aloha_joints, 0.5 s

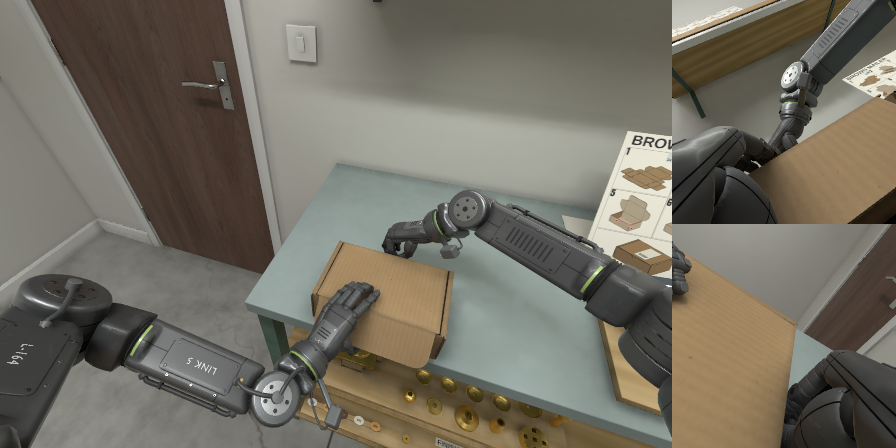R joints 70 30 -79 71 104 -52 -36, 587 -54 45, -10 15 -98, 40 91 10, 0, tips 10 38 102, 19 41 105, 3 44 105, -10 42 102, -23 44 92. L joints 63 39 -117 122 -54 -66 122, 438 -2 48, 62 -50 -60, -58 23 -78, 81, tips 15 17 99, 17 -94 102, 3 -96 102, -11 -96 99, -24 -93 81. Torso joints 673. Base. Head 7 42. Camera 137 11 550, 73 10 -67, 13 -99 0
[1.097, 0.678, -2.042, 2.126, -0.943, -1.156, 2.130, 1.00, 0.015, 0.017, 0.099, 0.017, -0.094, 0.102, 0.003, -0.096, 0.102, -0.011, -0.096, 0.099, -0.024, -0.093, 0.081, 1.218, 0.526, -1.377, 1.244, 1.820, -0.901, -0.622, 0.00, 0.010, 0.038, 0.102, 0.019, 0.041, 0.105, 0.003, 0.044, 0.105, -0.010, 0.042, 0.102, -0.023, 0.044, 0.092, 0.673, 0.000, 0.000, 0.000, 0.129, 0.733]

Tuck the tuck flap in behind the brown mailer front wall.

[1.105, 0.701, -2.038, 2.085, -1.116, -1.112, 2.232, 1.00, 0.013, 0.020, 0.099, 0.017, -0.087, 0.105, 0.003, -0.087, 0.105, -0.011, -0.087, 0.102, -0.023, -0.086, 0.086, 1.217, 0.527, -1.377, 1.246, 1.820, -0.900, -0.620, 0.00, 0.010, 0.039, 0.102, 0.020, 0.041, 0.105, 0.003, 0.043, 0.105, -0.010, 0.043, 0.102, -0.023, 0.045, 0.092, 0.673, 0.000, 0.000, 0.000, 0.129, 0.733]
